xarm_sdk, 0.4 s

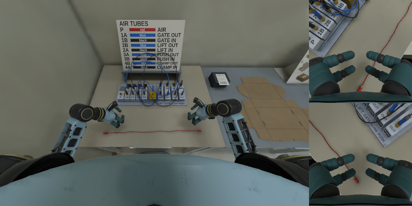R 370 -217 115, 28 35 -89, 80 -60 2, 21, tips 19 -18 109, 19 19 109, -19 19 109, -19 -18 109. L 355 195 113, 29 -43 -85, -83 -56 0, 21, tips 19 19 109, 19 -19 109, -19 -19 109, -19 19 109. Base. Head 0 60. Camera 118 0 682, 50 0 -87, 0 -100 0
right.set_servo_cartesian([369.6, -217.0, 114.8, 179.0, -26.6, 53.9])
right.set_gripper_position(160)
right.move_thumb(18.6, -18.5, 109.2)
right.move_index(18.6, 18.8, 109.3)
right.move_middle(-18.6, 18.8, 109.1)
right.move_ring(-18.6, -18.4, 108.8)
left.set_servo_cartesian([355.4, 194.5, 113.0, 180.0, -31.2, -56.0])
left.set_gripper_position(161)
left.move_thumb(18.6, 18.5, 108.9)
left.move_index(18.6, -18.8, 109.0)
left.move_middle(-18.6, -18.9, 108.9)
left.move_ring(-18.6, 18.6, 109.1)
base.move(0.0, 0.0, 0.0)
head.move(0.0, 60.2)

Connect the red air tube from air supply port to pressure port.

right.set_servo_cartesian([335.0, -243.3, 96.1, 179.2, -12.7, 69.2])
right.set_gripper_position(157)
right.move_thumb(18.6, -18.2, 109.0)
right.move_index(18.6, 18.9, 109.2)
right.move_middle(-18.6, 19.5, 109.1)
right.move_ring(-18.6, -18.4, 108.9)
left.set_servo_cartesian([321.1, 232.8, 95.1, 179.9, -15.4, -69.1])
left.set_gripper_position(160)
left.move_thumb(18.6, 18.5, 108.8)
left.move_index(18.6, -18.8, 108.9)
left.move_middle(-18.6, -19.5, 109.0)
left.move_ring(-18.6, 18.0, 109.1)
head.move(-0.1, 60.2)
